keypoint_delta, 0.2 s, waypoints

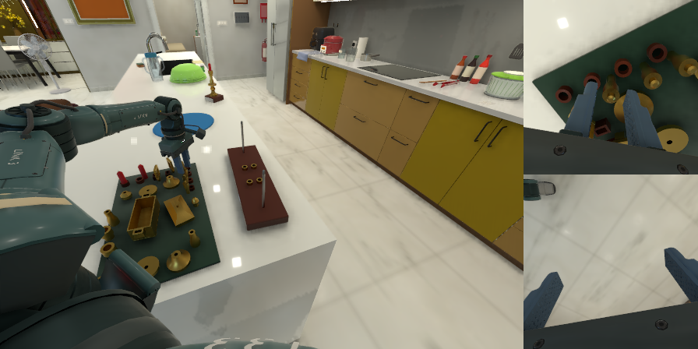R 455 172 232, 1 100 0, 37 0 93, 110. L -272 424 585, -1 100 0, -30 0 -95, 30. Base. Head 32 38. Camera 487, 0 62 79, 100 0 0

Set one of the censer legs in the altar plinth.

R500500499501501501499500502 L500517500500500499501500498 B500500500
